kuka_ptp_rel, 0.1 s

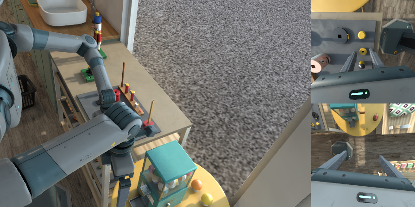R joints 4 116 7 117 118 -88 27, 408 -497 482, 0 0 -100, 0 -100 0, 128. L joints 69 25 -103 104 65 -74 15, 507 75 35, 0 0 -100, -93 -36 0, 51. Torso joints 895. Base. Camera 284 -872 1168, 35 66 -67, 93 -33 16

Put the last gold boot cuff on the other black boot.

L: PTP_REL {A1 -0.30, A2 -0.19, A3 -0.08, A4 -0.38, A5 -0.25, A6 0.20, A7 -0.06}
